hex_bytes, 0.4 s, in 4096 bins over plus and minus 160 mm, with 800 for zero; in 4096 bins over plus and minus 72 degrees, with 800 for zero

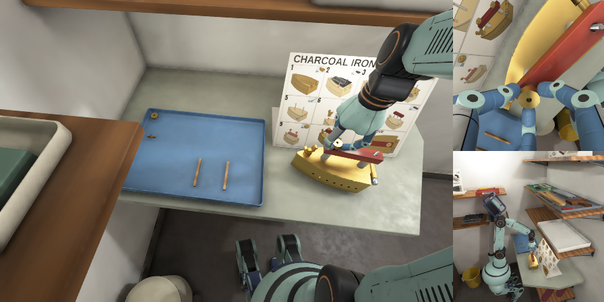R 294 435 289, 1 100 0, -6 0 -100, 25, tips 0 -20 147, 19 10 147, -18 11 146. Base. Head -7 59. Camera 597, 0 86 52, 100 0 0

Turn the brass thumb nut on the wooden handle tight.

800800800809805395CA18007EF800800800800800800800800800800800800
